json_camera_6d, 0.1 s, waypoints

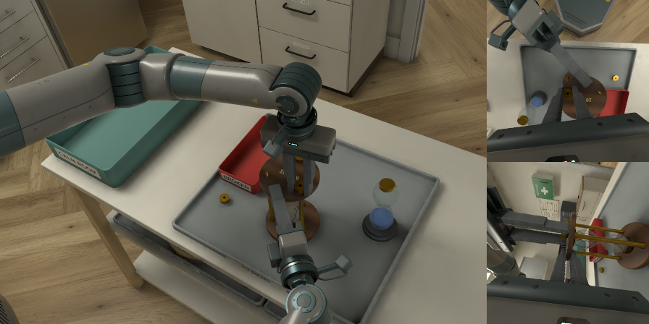R 67 65 1033, -18 -74 65, 11 64 76, 10. L 115 49 1014, 11 65 76, -91 -24 34, 23. Base. Camera 1015, -11 -64 -76
{"right": {"position": [0.067, 0.065, 1.033], "rotation": [0.977, -0.210, 0.036, 0.110, 0.644, 0.757], "gripper": 0.010}, "left": {"position": [0.115, 0.049, 1.014], "rotation": [-0.404, 0.725, -0.558, -0.908, -0.242, 0.343], "gripper": 0.023}, "base": [0.000, 0.000, 0.000]}

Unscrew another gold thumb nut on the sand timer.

{"right": {"position": [0.066, 0.066, 1.034], "rotation": [0.975, -0.220, 0.033, 0.120, 0.642, 0.757], "gripper": 0.000}, "left": {"position": [0.115, 0.048, 1.014], "rotation": [0.606, 0.557, -0.568, -0.787, 0.523, -0.326], "gripper": 0.016}, "base": [0.000, 0.000, 0.000]}
